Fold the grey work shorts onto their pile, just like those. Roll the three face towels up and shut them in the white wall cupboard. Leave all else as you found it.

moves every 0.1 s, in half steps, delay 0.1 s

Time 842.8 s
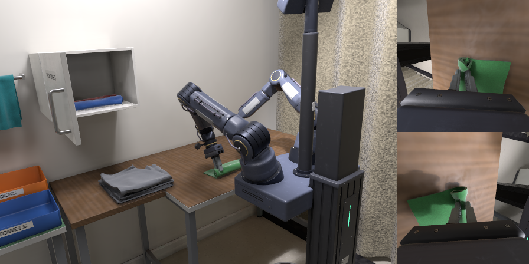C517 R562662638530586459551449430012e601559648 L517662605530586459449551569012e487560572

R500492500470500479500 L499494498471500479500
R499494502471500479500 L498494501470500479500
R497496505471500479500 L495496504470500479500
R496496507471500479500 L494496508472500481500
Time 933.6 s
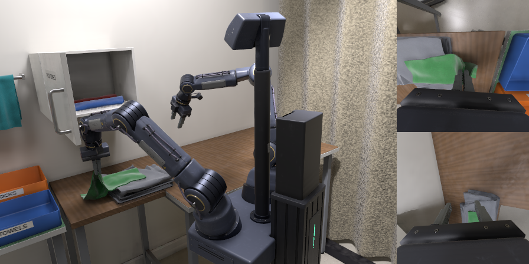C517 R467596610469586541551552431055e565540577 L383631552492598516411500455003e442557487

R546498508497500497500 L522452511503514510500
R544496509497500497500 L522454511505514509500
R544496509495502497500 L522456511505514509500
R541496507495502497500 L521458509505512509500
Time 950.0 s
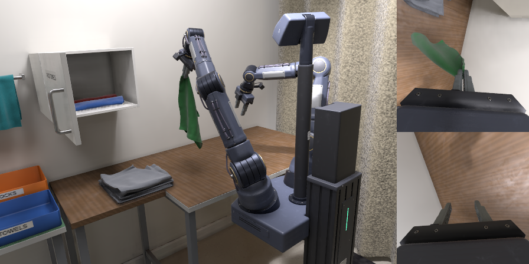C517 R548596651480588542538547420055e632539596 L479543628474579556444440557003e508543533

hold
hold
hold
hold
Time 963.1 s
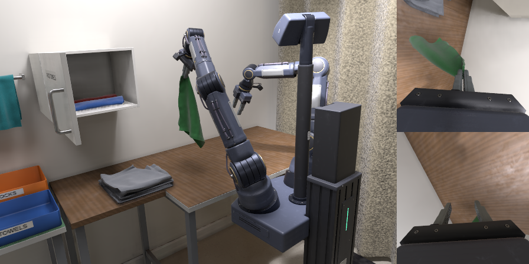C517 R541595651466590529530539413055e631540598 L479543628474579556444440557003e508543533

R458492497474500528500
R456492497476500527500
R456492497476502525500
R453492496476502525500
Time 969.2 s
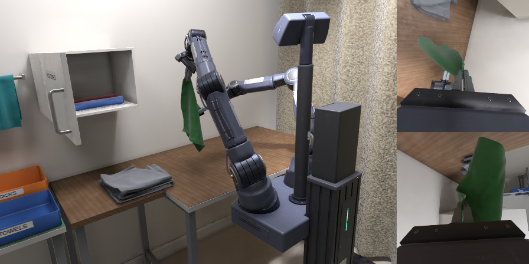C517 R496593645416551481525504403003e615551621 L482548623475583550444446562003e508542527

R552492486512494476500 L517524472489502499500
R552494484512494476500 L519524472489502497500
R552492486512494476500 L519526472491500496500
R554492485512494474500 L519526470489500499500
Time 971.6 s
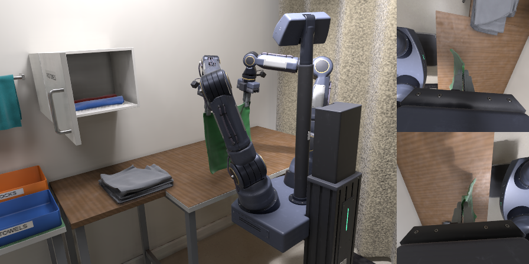C517 R553584626490599513558517420002e632539594 L504584590490599513441484579003e511539505

hold
hold
hold
hold
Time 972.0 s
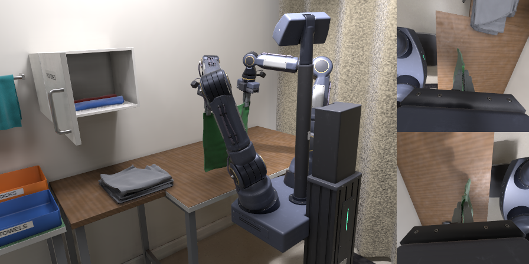C517 R553584626490599513558516420002e633539594 L504584590490599513441484579003e511539505

hold
hold
hold
hold
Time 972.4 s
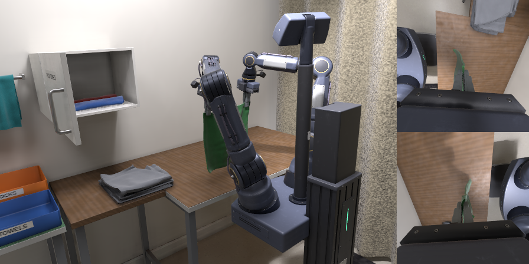C517 R553584626490599513558516420002e633539594 L504584590490599513441484579003e511539505

hold
hold
hold
hold
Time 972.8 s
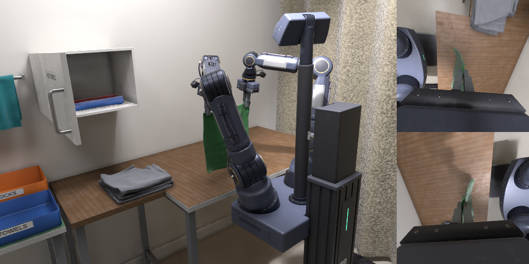C517 R553584626490599513558516420002e633539594 L504584590490599513441484579003e511539505

hold
hold
hold
R501502498 L501502498
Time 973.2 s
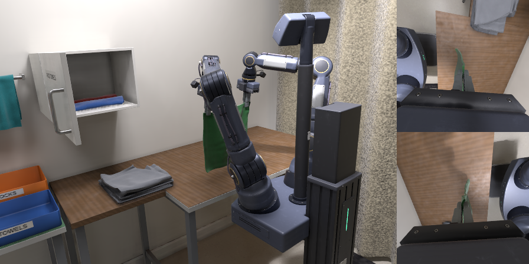C517 R553584626490599513558516420002e633539594 L504584590490599513441484579003e511539505

R501514498e498514501 L501514498e498516501
R501530498e498532501 L501530498e498534501
R502542499e498544501 L501544498e501544502
R502542499e498544501 L502544499e501544502
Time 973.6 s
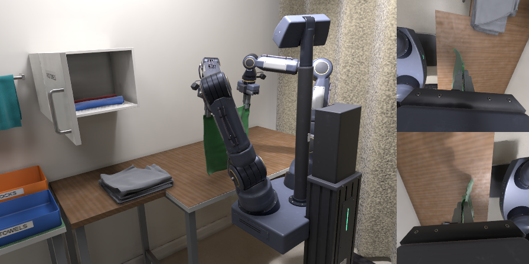C517 R553589626490599513558516420002e633544594 L504588590490599513441484579003e511544505

R501534498500498500500e498540501 L501534498e501540502
R501518498 L501518498e500524500
hold
hold
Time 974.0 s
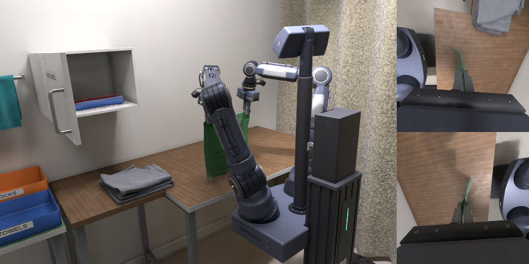C517 R553595626490599513558516420002e632550594 L504594590490599513441484579003e511550505

hold
hold
hold
hold
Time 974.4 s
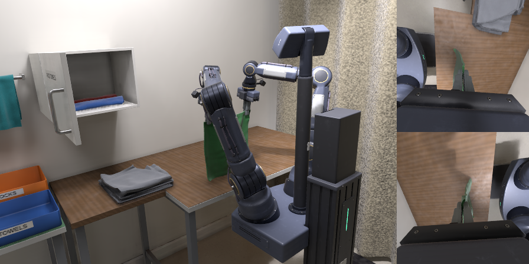C517 R553595626490599513558516420002e632549594 L504594590490599513441484579003e511549505

hold
hold
R500502500499500498500 L498500501
R493512512497500497500 L491512511497500497500
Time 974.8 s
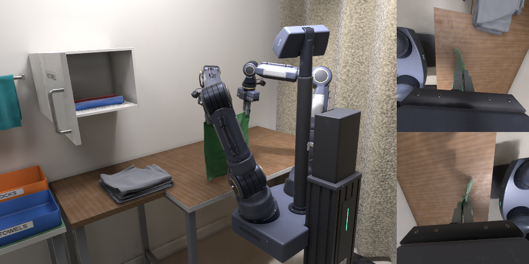C517 R553595626490599513558516420002e632549595 L504595590490599513441484579003e511549505

R484526525495500495500 L480526524492500494500
R478534533493500496500 L475536530492500494500
R478536533495500495500 L475538530495500495500
R481534528497500497500 L479536529497502497500
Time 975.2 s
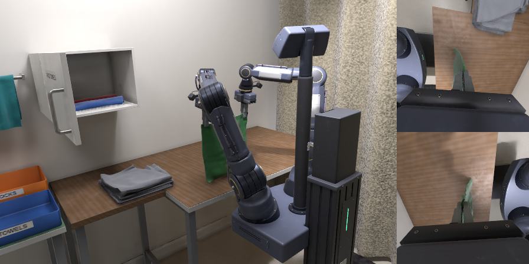C517 R549600631494599508559511420002e625550600 L500600595494599508441490580003e508550513

R481536528497500497500 L479538529498500499500
R479540530 L479540529498500499500
R479542530498500499500 L479540529498500499500
R481540528498500499500 L479540529497500497500
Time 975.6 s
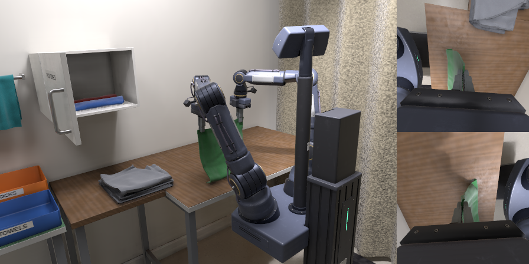C517 R545609638496600507559508419002e619552605 L495609601496600506441492581003e505552520

R481540530498500499500 L479540529497500497500
R479540530498500499500 L479540529
R479540529497498497500 L479540529498500499500
R481538528498500499500 L481538528496500499500
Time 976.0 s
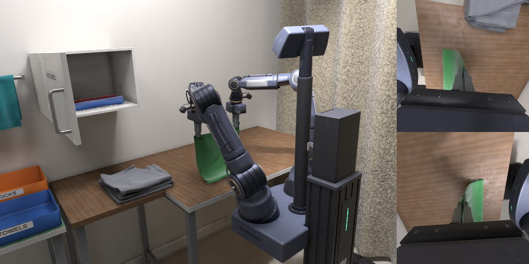C517 R540617644497600504559505419002e612555610 L490617608498600504441495581003e502555528

R479540530498500499500 L479540529
R479538530498500499500 L479538530498500499500
R477538529 L477538531
R479538530498500499500 L477536531499500498500
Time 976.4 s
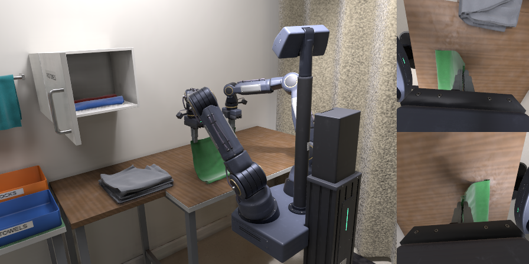C517 R536626651499600502559502419002e606559615 L486626614499600502441498581003e499559537

R479538530 L477536529
R478538533 L477538531498500499500
R476536533500500500500 L477538531
R478536533498500499500 L478538533
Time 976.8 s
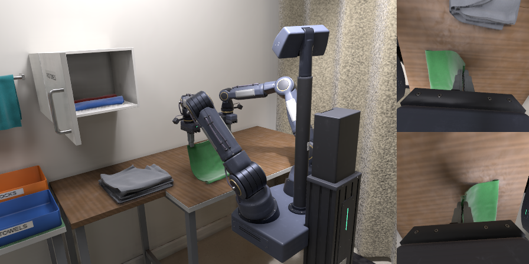C517 R531634658500600501559501419002e599564621 L481634621500600500441500581003e496565545

R479536530 L477538531499500498500
R479538530 L477538531
R477540531500500500500 L477538531498500499500
R479538529498500499500 L479538529
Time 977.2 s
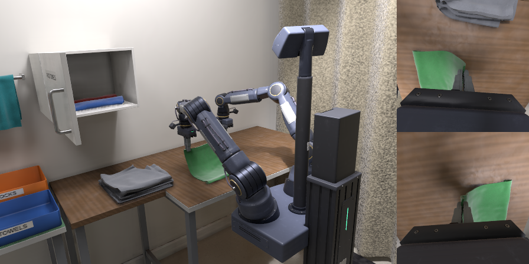C517 R526642664500600500559500419002e592571626 L476642628501600500441501581003e493572553

R479540530 L479540529
R479540530 L479540529500500500500
R479540529 L479540529
R481540528502500501500 L479540529
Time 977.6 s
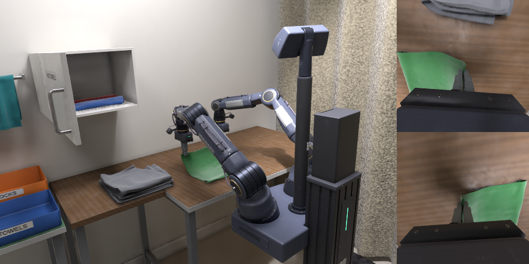C517 R521650671501600498559498419002e585579630 L471650634501600499441502581003e491580561

R481542528 L479542529502500501500
R483542528 L480542526
R484540525 L482540524
R490526515502500501500 L489526513
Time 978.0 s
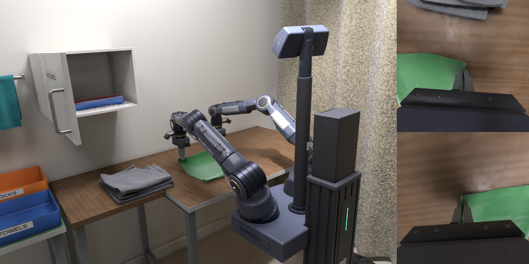C517 R517659677501600499559499419002e579588633 L466659640501600500441501581003e490589567

hold
hold
hold
hold
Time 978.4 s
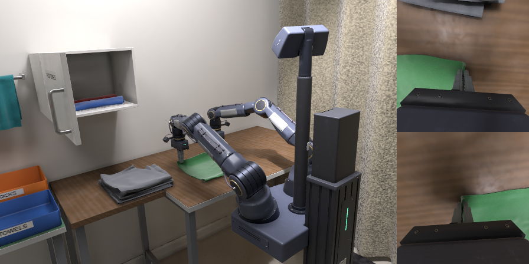C517 R516662679500600500559500419002e579589633 L465662641501600500441501581003e490590568

hold
Le510498508
Le522492513
Le529492517
Le532494518
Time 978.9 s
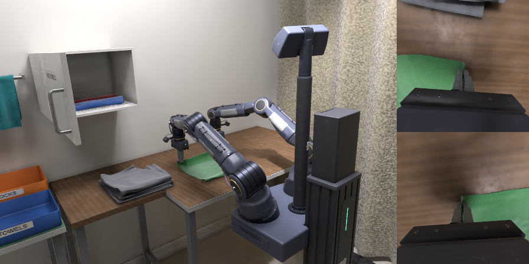C517 R516662679500600500559500419002e579589633 L465662641501600500441501581003e494588570

Le532496518
Le532498518
Le530502519
Le532504520
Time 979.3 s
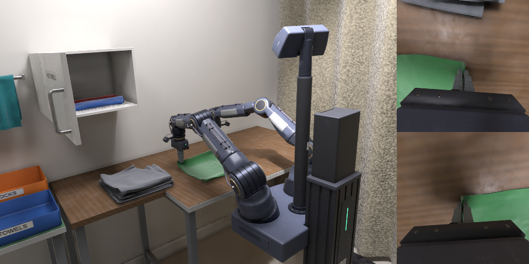C517 R516662679500600500559500419002e579589633 L465662641501600500441501581003e500586573

Le530506521
Le530508521
R501496498502500501500 L503498497503500503500e529494509
R504492493512500507500 L505492495513500511500e532462489
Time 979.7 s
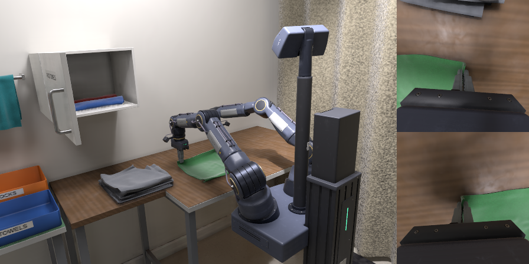C517 R516662679500600500559500419002e579588633 L465662641500600500441500581003e507586576

R507486488520498513500 L508486490521500515500e535438470
R508484485524498518500 L508484485523500517500
R507488488523498517500 L507490488523500517500
R506494490523500517500 L506494490524500518500
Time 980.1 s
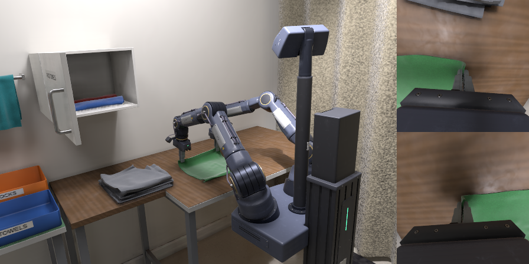C517 R517660677490599514558517421002e588576629 L467660640490599514442483580003e514573569

R506496490523500517500 L508496490524500518500
R509496489524500518500 L509496487524500518500
R508496490523500517500 L507498488523500517500
R508498490523500517500 L507498488523500517500
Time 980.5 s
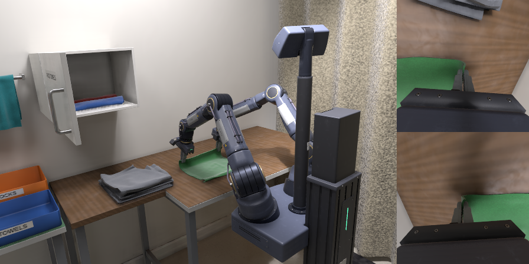C517 R518659675479593530555536425002e593568623 L468659638478593530445463575003e519565562

R508500490523500517500 L506498490523500517500
R508498490524500518500 L508498490524500518500
R508498490526500518500 L508500490526500518500
R508500490526500518500 L508502490526500518500
